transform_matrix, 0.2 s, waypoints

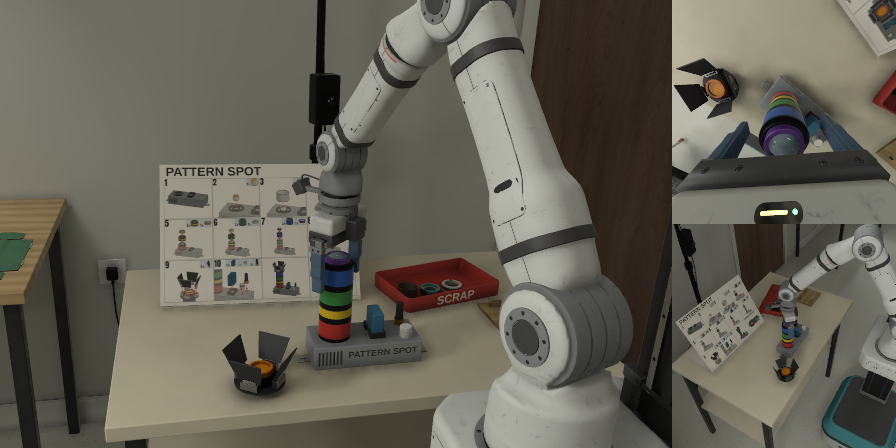R 209 -470 164, 0 0 -100, -73 -69 0, 102. Base. Camera 478 619 666, -22 -91 -34, -97 22 4
matrix: 0.688 -0.726 0.003 0.209 -0.726 -0.688 -0.003 -0.470 0.004 -0.001 -1.000 0.164; gripper: 0.102
base: 0.000 0.000 0.000

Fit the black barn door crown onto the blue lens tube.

matrix: 0.686 -0.728 0.002 0.209 -0.728 -0.686 -0.003 -0.470 0.004 0.000 -1.000 0.168; gripper: 0.104
